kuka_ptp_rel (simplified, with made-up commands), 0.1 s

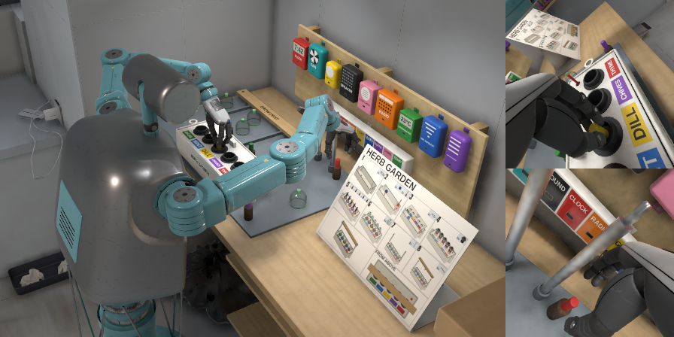R joints 110 -1 -92 43 68 -66 49, 736 -18 111, 0 0 -100, 100 0 0, 58, tips 15 10 124, 24 84 125, 6 83 125. L joints 126 73 -104 125 117 -56 -29, 427 208 122, -1 -5 -100, -26 96 -4, 7, tips 14 -33 124, 24 -54 125, 7 -56 125. Torso joints 173. Base. Camera -351 -1320 1193, 42 71 -57, 86 -50 1

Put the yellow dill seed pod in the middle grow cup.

R: GRIP(44.8)
R: SET_thumb({thumb_x 0.0, thumb_y 6.0, thumb_z 0.0})
R: SET_index({index_x 0.0, index_y -6.0, index_z 0.0})
R: SET_middle({middle_x 0.0, middle_y -5.6, middle_z 0.0})
L: GRIP(0.0)
L: SET_thumb({thumb_x -0.6, thumb_y 2.9, thumb_z 1.0})
L: SET_index({index_x 0.6, index_y -1.6, index_z 0.8})
L: SET_middle({middle_x 0.2, middle_y -1.4, middle_z 0.6})
